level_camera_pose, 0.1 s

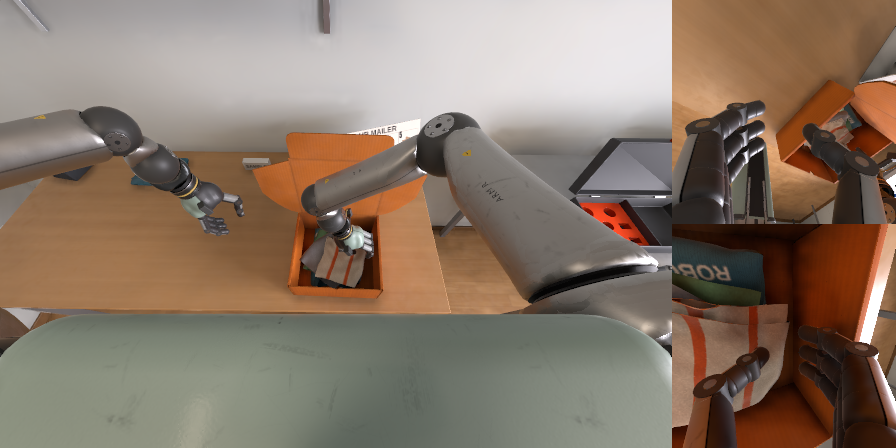R 83 710 300, 40 91 0, 91 -40 0, 31, tips 0 -25 145, 23 24 146, 0 24 146, -23 23 147. L -299 547 327, 21 98 5, 80 -20 56, 40, tips 0 29 145, 23 -28 147, 0 -28 147, -23 -28 147. Base. Head 0 60. Camera 1620, 0 87 49, 100 0 0
R521678325540591500591460500031t500500500i500500500m500500500r500500500 L425637332521598505580480556040t500500500i500500500m500500500r500500500 B500500500 E500500

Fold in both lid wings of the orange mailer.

R521670325537593499593463497033t500498500i500501500m500501500r500502500
